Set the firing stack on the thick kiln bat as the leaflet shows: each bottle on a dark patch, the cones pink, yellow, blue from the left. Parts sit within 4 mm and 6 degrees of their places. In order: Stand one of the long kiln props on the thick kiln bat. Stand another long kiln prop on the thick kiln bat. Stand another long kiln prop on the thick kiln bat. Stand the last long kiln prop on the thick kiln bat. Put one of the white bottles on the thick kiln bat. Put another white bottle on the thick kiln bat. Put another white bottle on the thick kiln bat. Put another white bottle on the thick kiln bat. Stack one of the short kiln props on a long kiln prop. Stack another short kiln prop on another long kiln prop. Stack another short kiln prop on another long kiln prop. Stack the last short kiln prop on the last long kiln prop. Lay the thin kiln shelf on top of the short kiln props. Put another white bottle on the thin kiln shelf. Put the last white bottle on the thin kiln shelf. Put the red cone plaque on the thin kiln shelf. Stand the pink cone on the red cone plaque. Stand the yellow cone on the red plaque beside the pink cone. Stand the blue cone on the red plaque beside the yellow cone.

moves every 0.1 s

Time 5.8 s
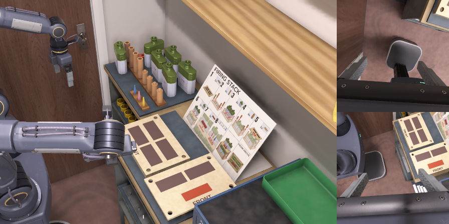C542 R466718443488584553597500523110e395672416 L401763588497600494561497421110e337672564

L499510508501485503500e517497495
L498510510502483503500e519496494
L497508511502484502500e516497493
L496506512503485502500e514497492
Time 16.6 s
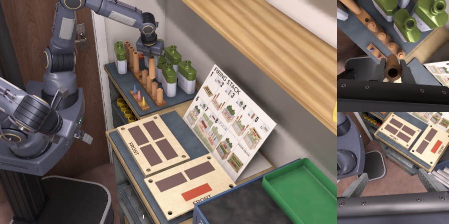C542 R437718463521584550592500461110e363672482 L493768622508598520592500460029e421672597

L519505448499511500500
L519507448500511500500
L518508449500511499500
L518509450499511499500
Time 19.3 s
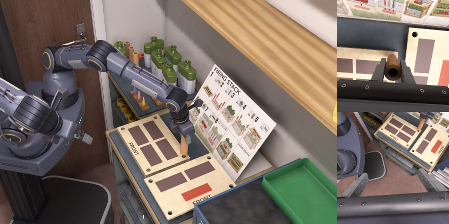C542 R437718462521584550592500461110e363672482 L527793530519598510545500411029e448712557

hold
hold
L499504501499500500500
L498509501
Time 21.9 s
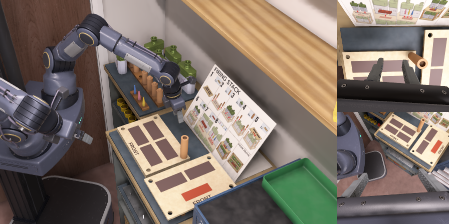C542 R437718463521584550592500462110e363672482 L518781552518598505535499406040e440691571

L480501550500508502500
L480501551500508502500
L480501551500507502500
L481501550500507502500
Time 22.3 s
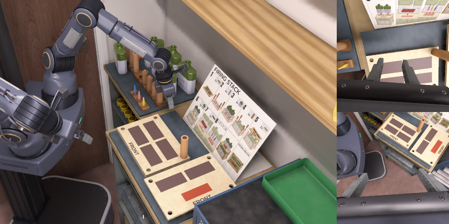C542 R437718463521584550592500462110e363672482 L510782573515599503524499403040e436682586

L480501551500507502500
L480500550500507502500
L480500551500507502500
L481501551500507502500
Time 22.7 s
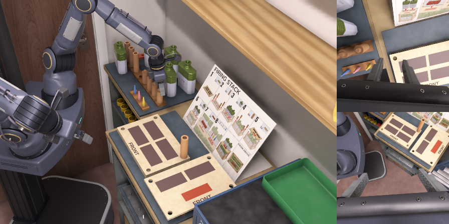C542 R437718463521584550592500462110e363672482 L502782595513599501513499401040e432676601

L480501550500508503500
L480501550500508503500e490496527
L480501550500507502500
L480501550501507502500
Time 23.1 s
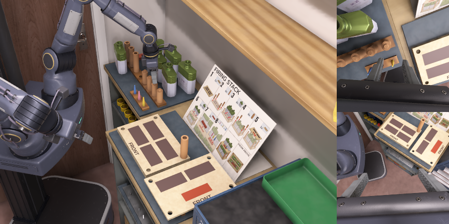C542 R437718463521584550592500461110e363672482 L493783617509600499501499400040e428674615

L480501550501507502500
L480501551500507502500
L481500550500507502500
L480500552501508502500
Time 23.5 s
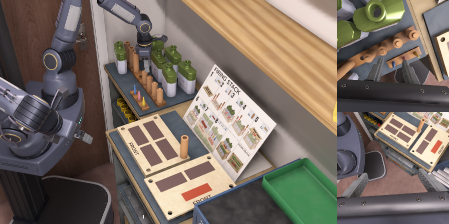C542 R437718463521584550592500462110e363672482 L486784636507600498492499400040e424674625

L480501550501508502500
L479501550501507502500
L479501550501507502500
L480501551501508502500
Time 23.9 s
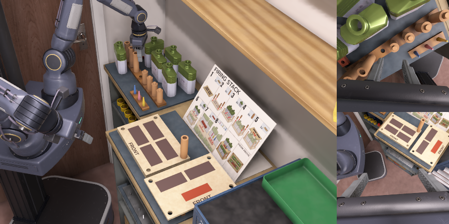C542 R437718463521584550592500462110e363672482 L477784660503600499479499402040e422675632

L480503551501508502500
L483507544501506502500
L487512532501504501500
L492512518501503501500
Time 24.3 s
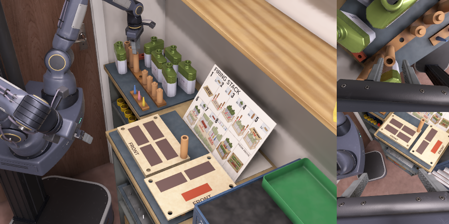C542 R437718463521584550592500461110e363672482 L470788678501600499470499405040e426679637

L496506506
hold
hold
hold
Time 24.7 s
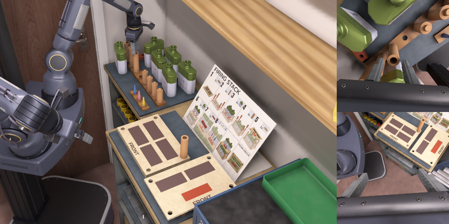C542 R437718463521584550592500462110e363672482 L469789680500600500469500405040e427679638

hold
hold
L499500499
hold
L499499499
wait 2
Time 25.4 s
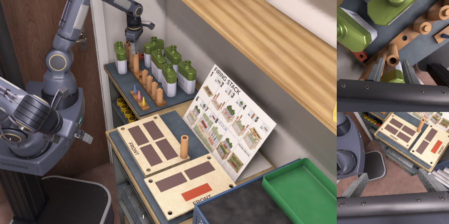C542 R437718463521584550592500461110e363672482 L469789679500600500469500405040e427679637

L499511500
L499522499
L499525499
L499523500
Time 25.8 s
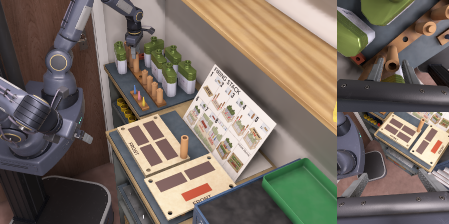C542 R437718463521584550592500461110e363672482 L469797679500600500469500405040e432682639

L499516500
L499508500
hold
L499500500
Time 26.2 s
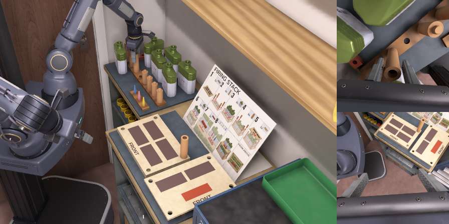C542 R437718463521584550592500461110e363672482 L469802679500600500469500405040e435684640

L499500500500500499495
hold
L499499500
L499499500500500500495
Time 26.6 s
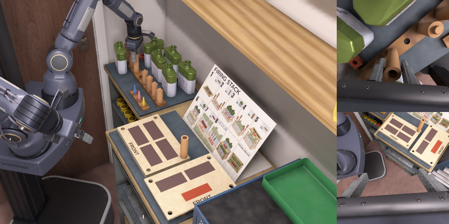C542 R437718463521584550592500461110e363672482 L469802679501600500469500405035e435684640

hold
L499499500500500500495
hold
L499499500500500500495
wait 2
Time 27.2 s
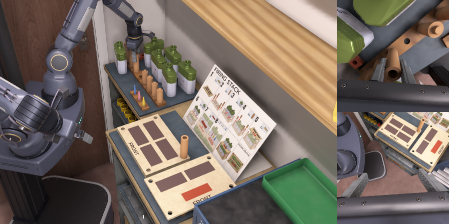C542 R437718463521584550592500461110e363672482 L469802679500600500469500405030e435685640

L499490499
L499479497
L502467490e482484487
L504459481
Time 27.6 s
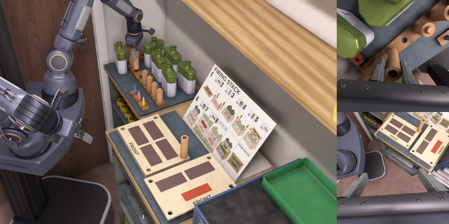C542 R437718463521584550592500461110e363672482 L470794677501600500469500405030e430681637

L507455472
L508457467
L509459464
L510463461
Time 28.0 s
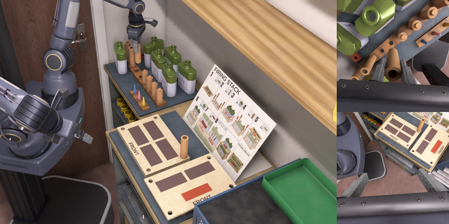C542 R437718463521584550592500461110e363672482 L473777666500600500469500405030e415673633

L512476455
L515489449
L516499446
L515505446
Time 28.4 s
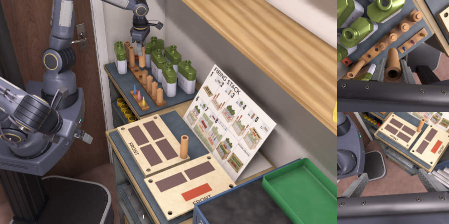C542 R437718463521584550592500461110e363672482 L480769643500600500469500405030e412672631

L514510446
L514513448
L514516448
L514516449e525504473
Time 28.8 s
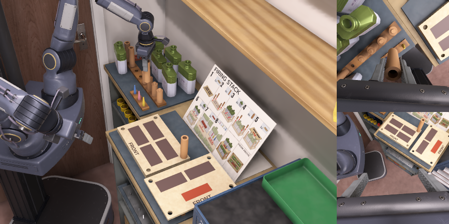C542 R437718463521584550592500461110e363672482 L486775620500600500469500405030e421673623

L514518448e526506469
L514520451
L513522453
L512523455
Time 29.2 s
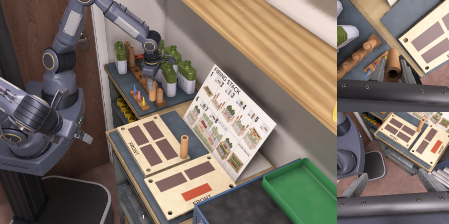C542 R437718463521584550592500461110e363672482 L493784598500600500469500405030e433676610

L509524467
L505523480
L502513493
L500504498
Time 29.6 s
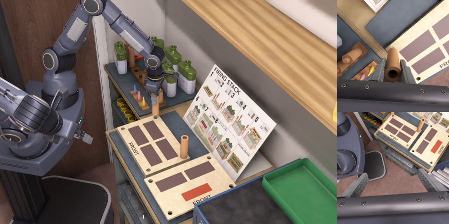C542 R437718463521584550592500461110e363672482 L496793588500600500469500405030e440681602

hold
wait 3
L499499502
hold
hold
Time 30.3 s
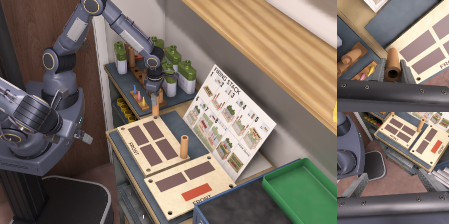C542 R437718463521584550592500461110e363672482 L496793588500600500469500405030e440681602

hold
L499504501
L498509501
L498511500
L499508500
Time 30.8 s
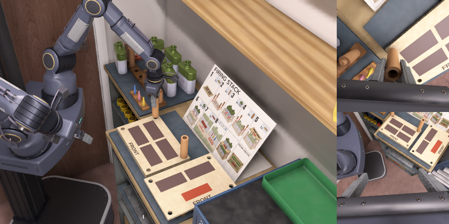C542 R437718463521584550592500461110e363672482 L495797588500600500469500405030e442682601

L500507501
L499507501
L499504501
hold
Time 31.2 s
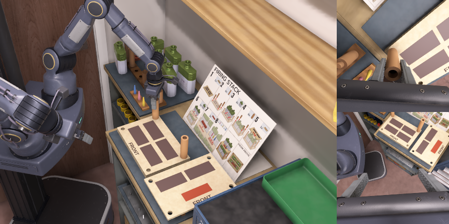C542 R437718463521584550592500461110e363672482 L495799588501600500469500405030e443683601

hold
hold
L499501501500500500510
hold
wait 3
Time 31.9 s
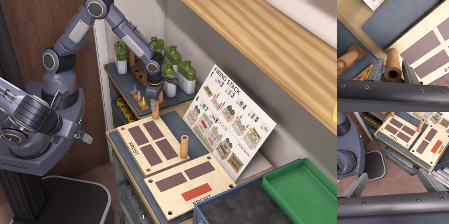C542 R437718463521584550592500461110e363672482 L495800588500600500469500405040e443683601

hold
L499490501
L499475501
L497464507
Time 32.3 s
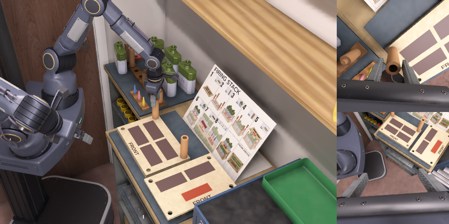C542 R437718463521584550592500462110e363672482 L495793588501600500469500405040e441681602

L493460518
L489467532
L486482545
L484494553
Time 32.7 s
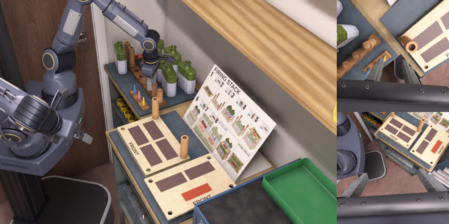C542 R437718463521584550592500462110e363672482 L491782603501600500469500405040e430675613

L483499554
L482501555
L482501553
L482500555
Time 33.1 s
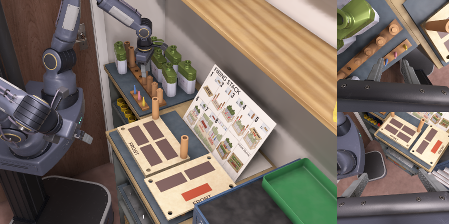C542 R437718463521584550592500462110e363672482 L483782627501600499469500405040e423673624

L483500553
L482501553
L482501553
L482500554
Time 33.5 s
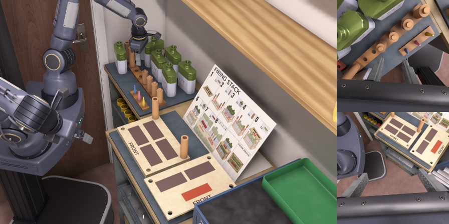C542 R437718463521584550592500462110e363672482 L477782647501600499469500405040e418674631

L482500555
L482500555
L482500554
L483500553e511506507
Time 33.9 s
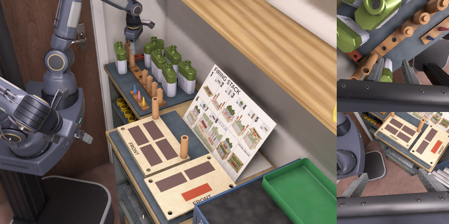C542 R437718463521584550592500462110e363672482 L469783673500600499469499405040e419675636

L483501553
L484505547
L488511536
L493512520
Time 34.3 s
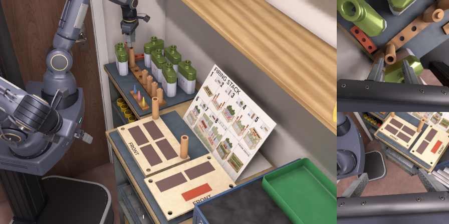C542 R437718463521584550592500461110e363672482 L464785690500600499469499405040e425680640

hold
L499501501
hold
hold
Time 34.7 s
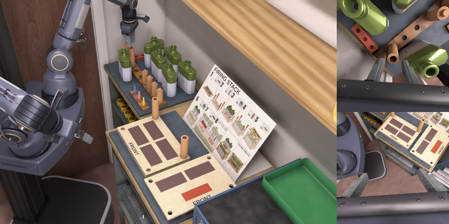C542 R437718463521584550592500461110e363672482 L463787692500600499469500405040e427681641

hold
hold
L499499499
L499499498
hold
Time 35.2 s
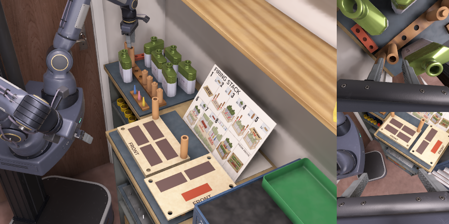C542 R437718463521584550592500461110e363672482 L463787691500600500469500405040e427680641

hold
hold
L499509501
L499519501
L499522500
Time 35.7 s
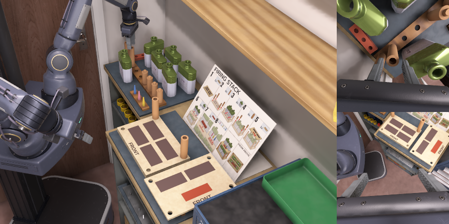C542 R437718463521584550592500461110e363672482 L463791691500600500469500405040e429682642

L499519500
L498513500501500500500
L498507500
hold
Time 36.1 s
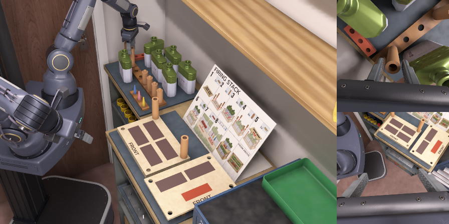C542 R437718463521584550592500461110e363672482 L463797691500600500469500405040e432684644

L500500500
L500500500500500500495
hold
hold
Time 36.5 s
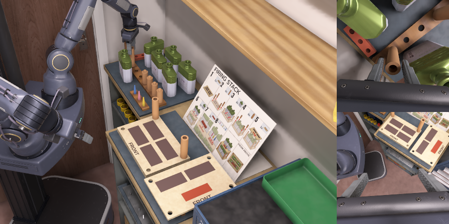C542 R437718463521584550592500461110e363672482 L463798691500600500469500405040e433685644

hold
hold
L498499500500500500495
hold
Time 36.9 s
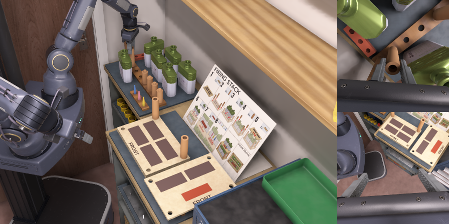C542 R437718463521584550592500461110e363672482 L463798691500600500469500405030e432685644

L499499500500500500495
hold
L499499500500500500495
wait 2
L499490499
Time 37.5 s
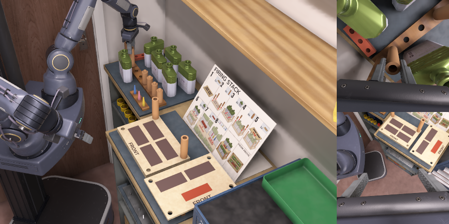C542 R437718463521584550592500461110e363672482 L463798691500600500469500405030e433685644

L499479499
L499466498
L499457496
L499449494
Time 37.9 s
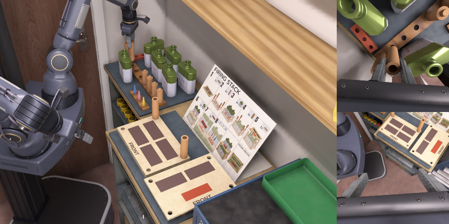C542 R437718463521584550592500461110e363672482 L463785691500600500469500405030e425679640

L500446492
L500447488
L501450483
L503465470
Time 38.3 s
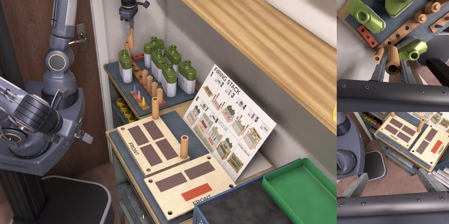C542 R437718463521584550592500462110e363672482 L464762685500600500469500405030e410673637

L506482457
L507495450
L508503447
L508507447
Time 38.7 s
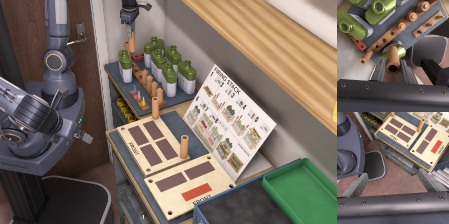C542 R437718463521584550592500462110e363672482 L467759665500600501469501405030e399672637

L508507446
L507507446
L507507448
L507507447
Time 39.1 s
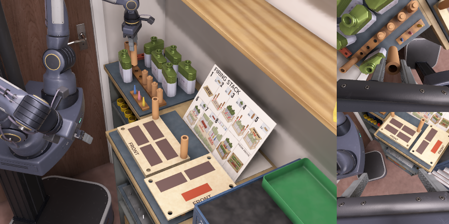C542 R437718463521584550592500461110e363672482 L470762642500600501469501405030e399672637

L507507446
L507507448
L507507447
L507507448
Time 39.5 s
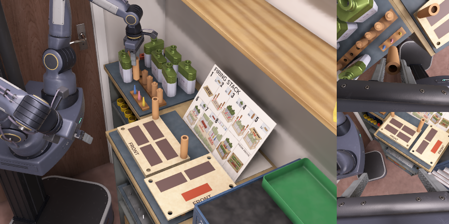C542 R437718463521584550592500461110e363672482 L474766619500600501469501405030e406672634

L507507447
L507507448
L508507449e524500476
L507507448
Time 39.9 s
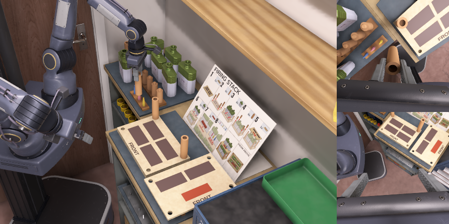C542 R437718463521584550592500461110e363672482 L477769599500600501469501405030e417672626

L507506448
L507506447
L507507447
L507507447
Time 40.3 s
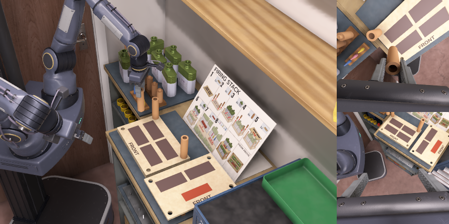C542 R437718463521584550592500461110e363672482 L480772576500600501469501405030e427674613

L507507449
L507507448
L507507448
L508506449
